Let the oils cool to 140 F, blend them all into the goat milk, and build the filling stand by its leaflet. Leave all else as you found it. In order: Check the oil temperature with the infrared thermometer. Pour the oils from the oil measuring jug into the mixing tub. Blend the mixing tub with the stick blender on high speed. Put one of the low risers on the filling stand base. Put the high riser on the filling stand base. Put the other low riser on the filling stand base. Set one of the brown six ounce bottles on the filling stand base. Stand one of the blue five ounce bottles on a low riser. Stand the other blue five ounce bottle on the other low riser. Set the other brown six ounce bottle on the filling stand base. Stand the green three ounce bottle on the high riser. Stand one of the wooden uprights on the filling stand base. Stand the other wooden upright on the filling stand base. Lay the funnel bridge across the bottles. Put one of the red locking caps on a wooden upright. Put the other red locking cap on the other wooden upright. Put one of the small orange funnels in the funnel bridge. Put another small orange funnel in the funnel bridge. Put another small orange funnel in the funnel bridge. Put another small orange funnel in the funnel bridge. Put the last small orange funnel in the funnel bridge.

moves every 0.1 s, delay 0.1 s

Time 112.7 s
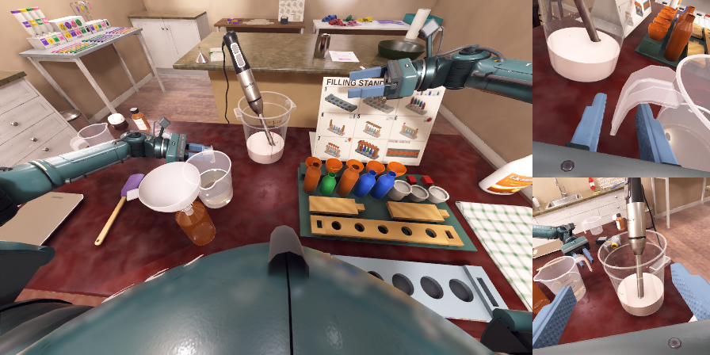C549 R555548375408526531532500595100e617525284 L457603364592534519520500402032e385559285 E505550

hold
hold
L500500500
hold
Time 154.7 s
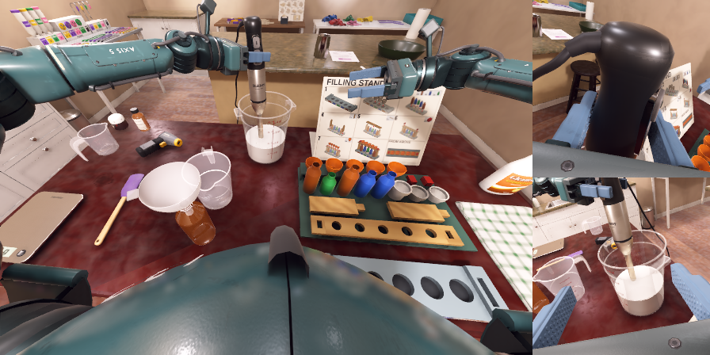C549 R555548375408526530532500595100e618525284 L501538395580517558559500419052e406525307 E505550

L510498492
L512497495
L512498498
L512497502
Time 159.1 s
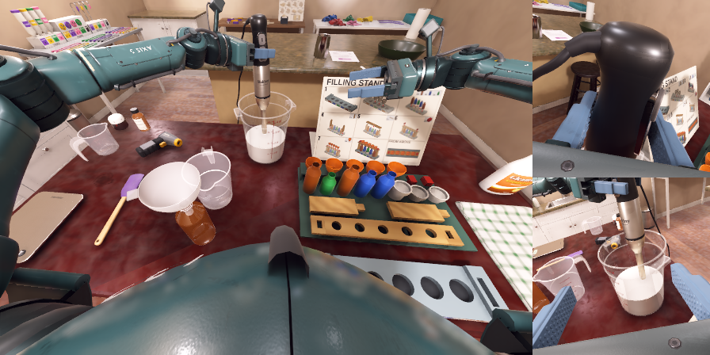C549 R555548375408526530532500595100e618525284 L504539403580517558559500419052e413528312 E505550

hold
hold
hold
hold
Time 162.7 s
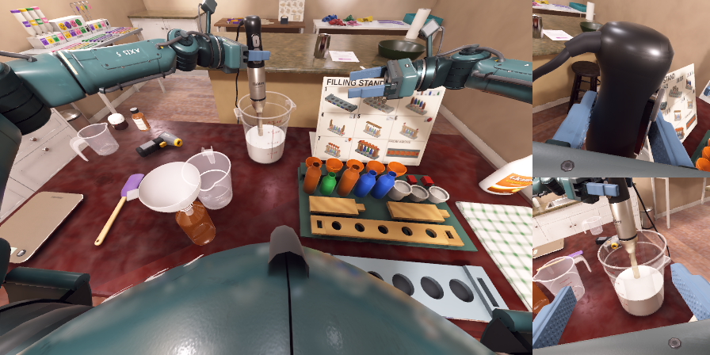C549 R555548375408526530532500595100e618525284 L500539400580517558559500419052e408528309 E505550

hold
hold
hold
hold
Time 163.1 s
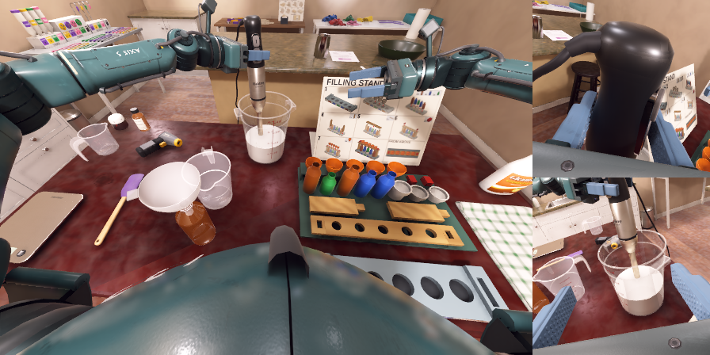C549 R555548375408526530532500595100e618525284 L500539400580517558559500419052e408528309 E505550

L500497494
L500497489500501500500
L502497487
L505498487
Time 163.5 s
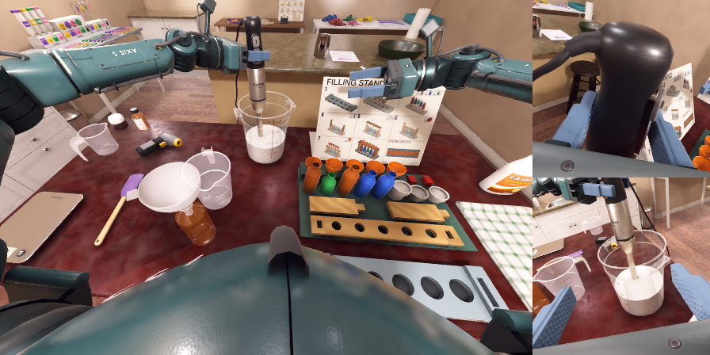C549 R555548375408526530532500595100e618525284 L500538397580517557558500419052e407527308 E505550

L509498489
L510498492
L512498495
L513499498
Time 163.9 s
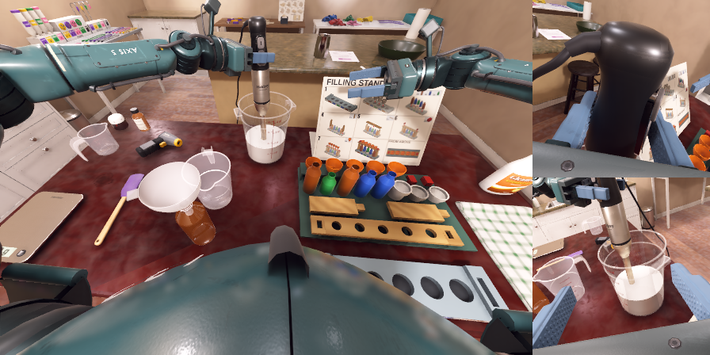C549 R555548375408526530532500595100e618525284 L504538393580517557558500419052e406525307 E505550

L512497502
L511497505
L509498507
L507499509
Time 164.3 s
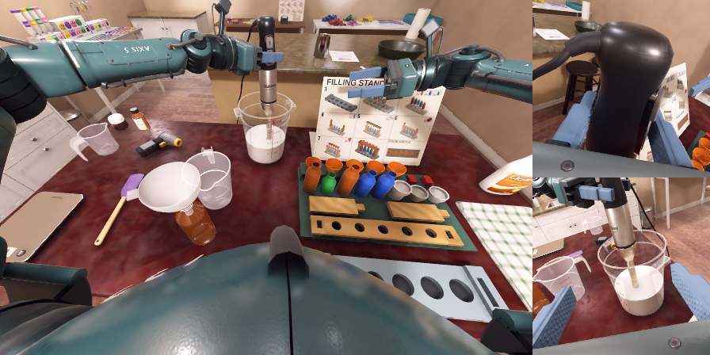C549 R555548375408526530532500595100e618525284 L509538395580517557558500419052e411523309 E505550

L504498511
L501498512
L497498511
L494498510
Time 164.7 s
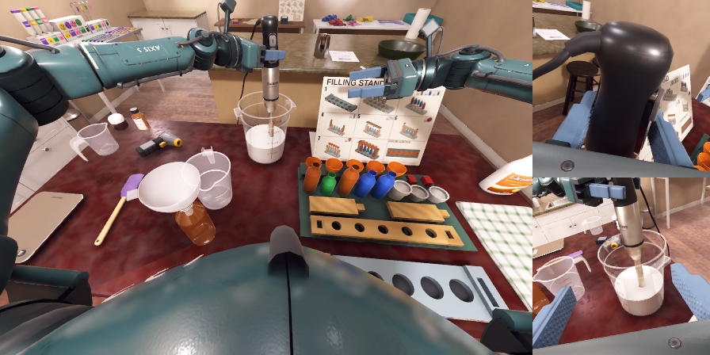C549 R555548375408526530532500595100e618525284 L510538400580517557558500419052e416527312 E505550

L491498508
L489499506
L487498503
L487498500
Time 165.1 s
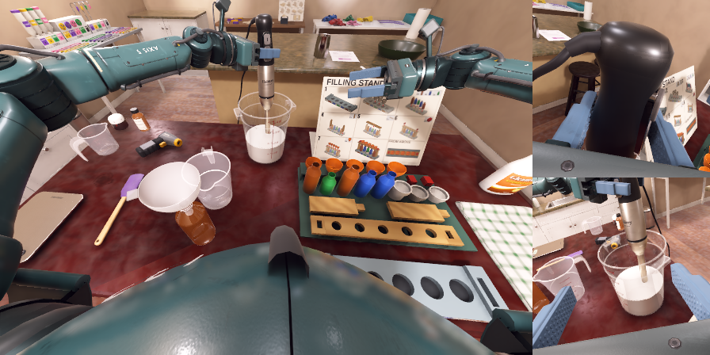C549 R555548375408526530532500595100e618525284 L506539403580517557558500419052e416529313 E505550

L488497497e491497496
L489498494
L491497490
L492498489
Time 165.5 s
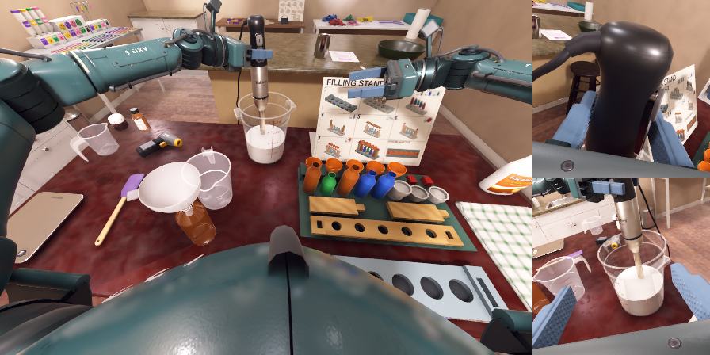C549 R555548375408526530532500595100e618525284 L501539402580517557558500419052e412529311 E505550

L496498487
L499498488
L500497492
hold
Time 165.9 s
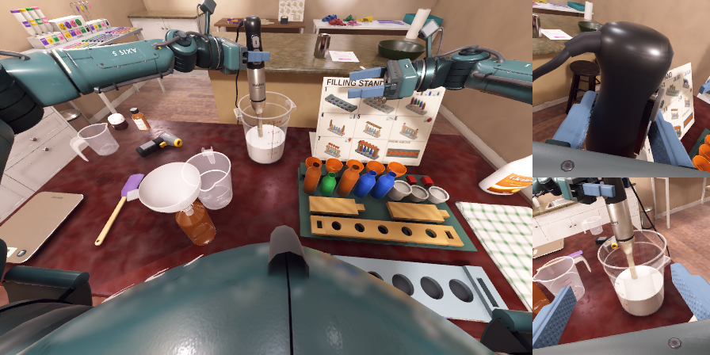C549 R555548375408526530532500595100e618525284 L500539397580517557558500419052e407527308 E505550

L500498499
hold
hold
hold
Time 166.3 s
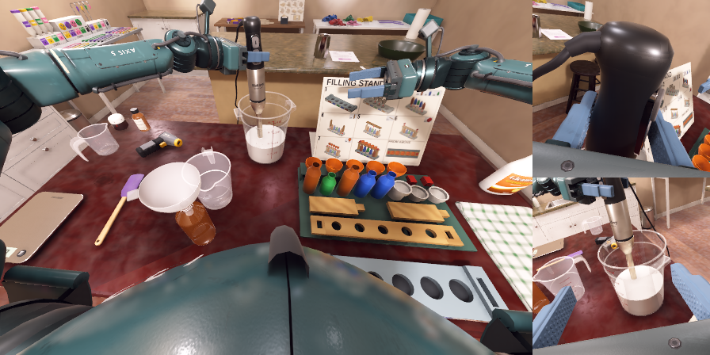C549 R555548375408526530532500595100e618525284 L500539397580517557558500419052e407527308 E505550

hold
L503498494
L506498489501499500500
L509498488
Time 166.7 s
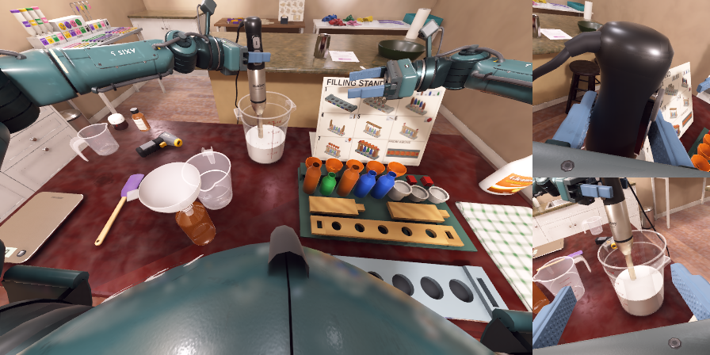C549 R555548375408526530532500595100e618525284 L501539395580517557558500419052e406527307 E505550

L510498491
L512498495
L512497499
L512498502
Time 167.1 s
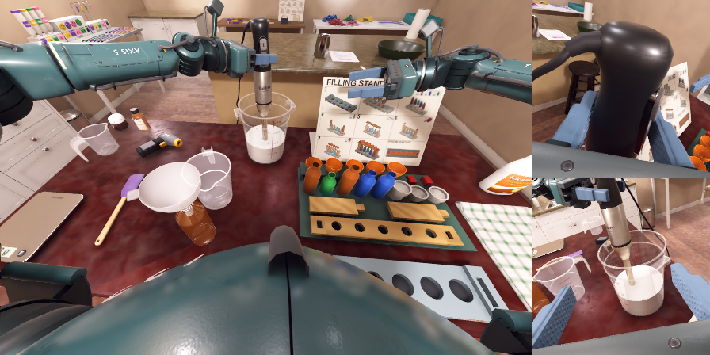C549 R555548375408526530532500595100e618525284 L505539393580517558559500419052e407523307 E505550

L511498505
L510498507
L507498509
L503498511
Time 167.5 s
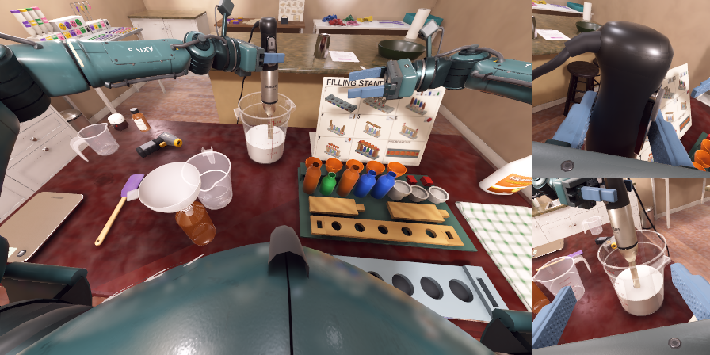C549 R555548375408526530532500595100e618525284 L510539395580517558559500419052e412523310 E505550

L500498512
L497498511500500500500
L494498510
L492498508
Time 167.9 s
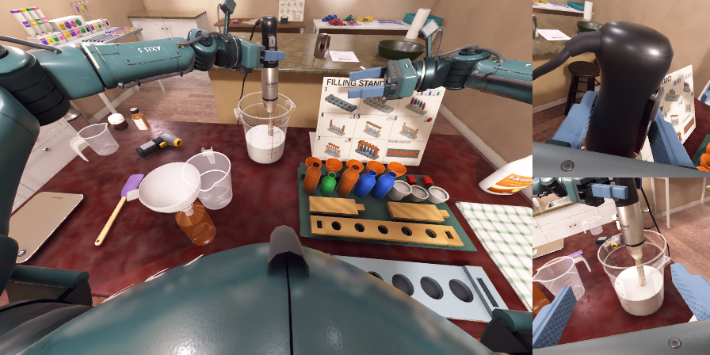C549 R555548375408526530532500595100e618525284 L510539401580517558559500419052e415526312 E505550

L489499506
L487498503
L487497500
L488498496
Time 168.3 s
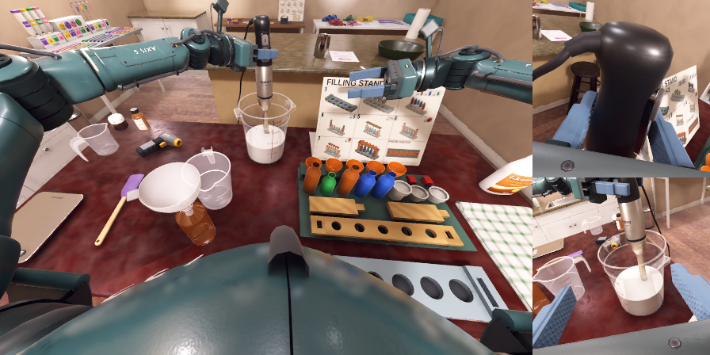C549 R555548375408526530532500595100e618525284 L505539403580517558559500419052e415528312 E505550

L489498494
L491498491
L493498490
L496498492
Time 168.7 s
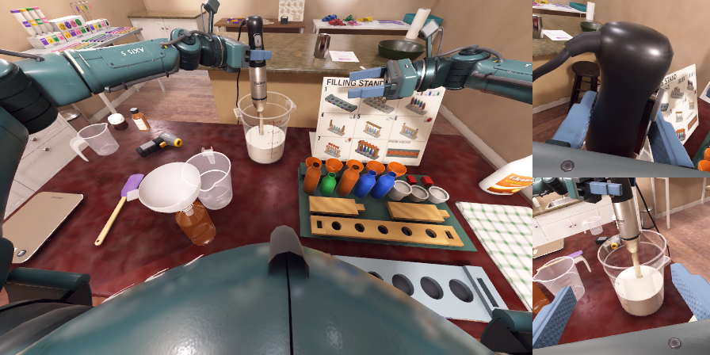C549 R555548375408526530532500595100e618525284 L501539401580517558559500419052e410528310 E505550

hold
hold
hold
hold
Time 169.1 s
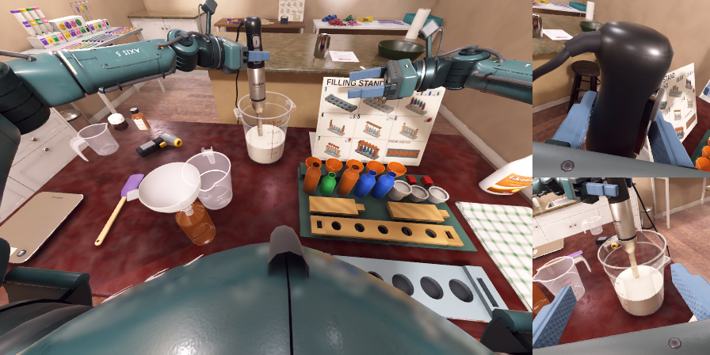C549 R555548375408526530532500595100e618525284 L500539399580517558559500419052e408528309 E505550

hold
hold
hold
hold
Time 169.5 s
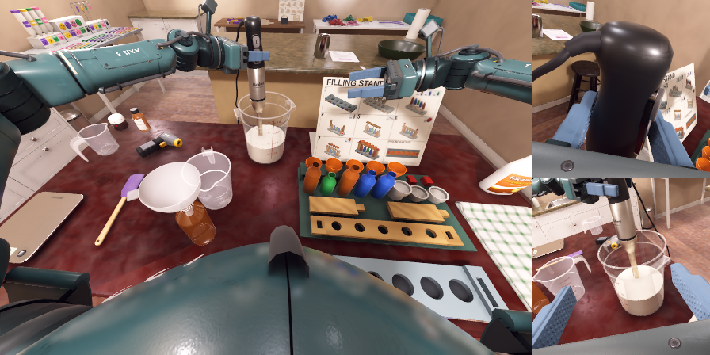C549 R555548375408526530532500595100e618525284 L500539400580517558559500419052e408528309 E505550

hold
hold
hold
hold
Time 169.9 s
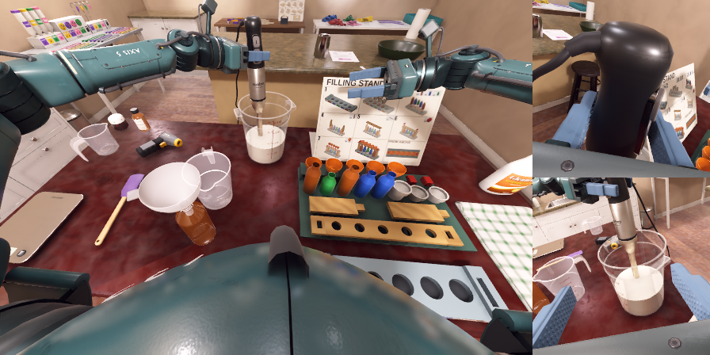C549 R555548375408526530532500595100e618525284 L500539400580517558559500419052e408528309 E505550

hold
hold
hold
hold
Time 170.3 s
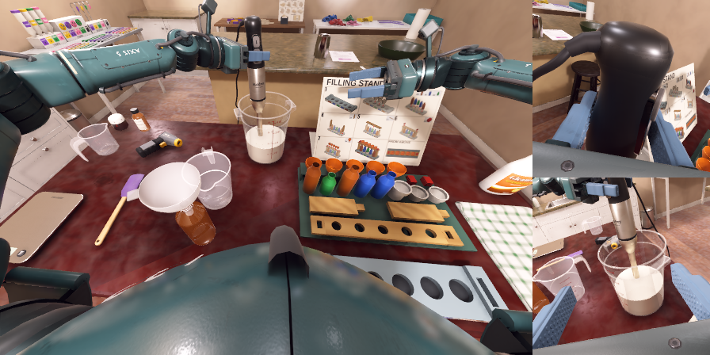C549 R555548375408526530532500595100e618525284 L500539400580517558559500419052e408528309 E505550

hold
hold
hold
hold
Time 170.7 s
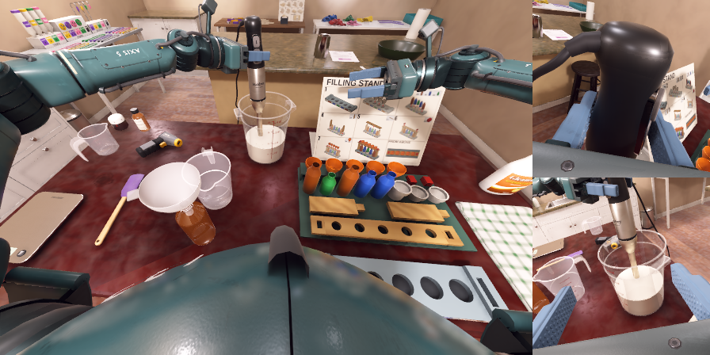C549 R555548375408526530532500595100e618525284 L500539400580517558559500419052e408528309 E505550

hold
hold
hold
hold
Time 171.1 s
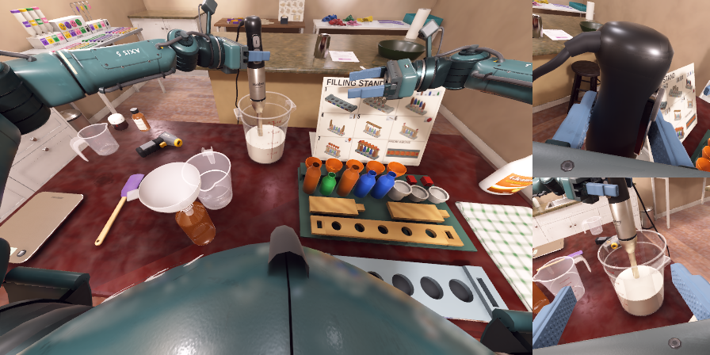C549 R555548375408526530532500595100e618525284 L500539400580517558559500419052e408528309 E505550

hold
hold
hold
hold
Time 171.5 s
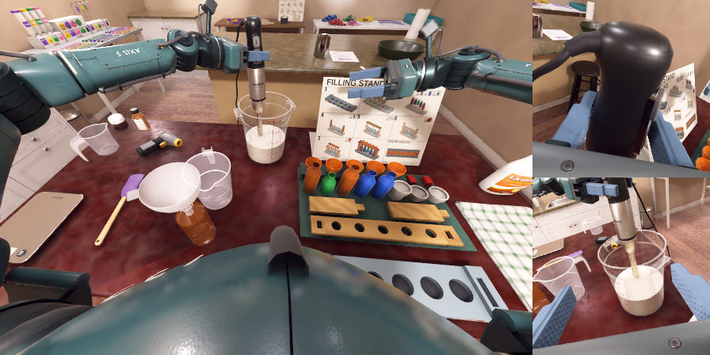C549 R555548375408526530532500595100e618525284 L500539400580517558559500419052e408528309 E505550

hold
hold
hold
hold
